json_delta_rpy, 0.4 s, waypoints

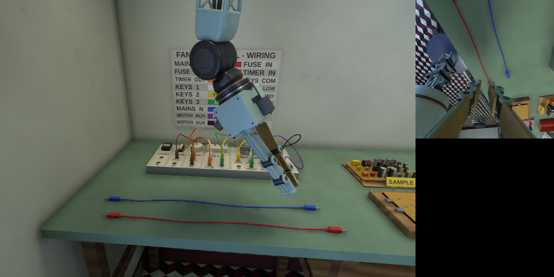R 208 -476 123, -55 20 -81, -43 -90 7, 20. Base. Camera 361 2 416, 8 -93 -36, -100 -8 1

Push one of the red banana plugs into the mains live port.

{"arm": {"position": {"x": -37.3, "y": 18.6, "z": -48.6}, "rotation": {"roll": 11.2, "pitch": 17.4, "yaw": 21.1}}, "base": {"forward": -0.2, "left": 0.0, "turn_left": 0.0}}
